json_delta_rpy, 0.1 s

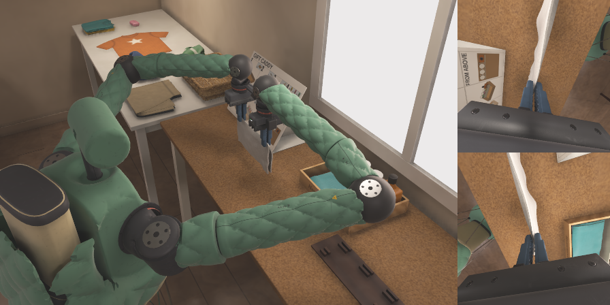R 618 -179 195, 0 0 -100, 91 -42 0, 6. L 694 -7 195, 0 0 -100, -91 42 0, 6. Base. Camera -388 -909 1057, 60 54 -59, 65 -76 -4

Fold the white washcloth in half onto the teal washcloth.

{"right": {"position": {"x": -4.8, "y": -14.4, "z": 1.2}, "grip": 0.07}, "left": {"position": {"x": -4.3, "y": -13.7, "z": 0.4}, "grip": 0.06}}
